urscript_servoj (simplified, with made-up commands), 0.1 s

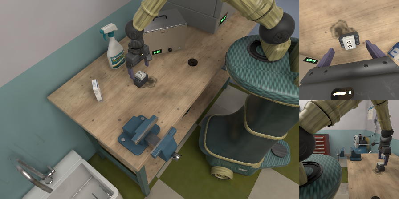R joints -14 49 0 94 1 36 35, 579 127 86, 0 0 -100, 38 93 0, 97. Torso joints 731. Camera 282 778 798, 22 -56 -80, -95 -30 -5
servoj([-0.2435, 0.8615, -0.0063, 1.6455, 0.0118, 0.6343, 0.6170])
rq_move(30)
set_torso([0.731])

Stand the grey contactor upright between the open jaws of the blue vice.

servoj([-0.2484, 0.9088, -0.0070, 1.6506, 0.0140, 0.5820, 0.6195])
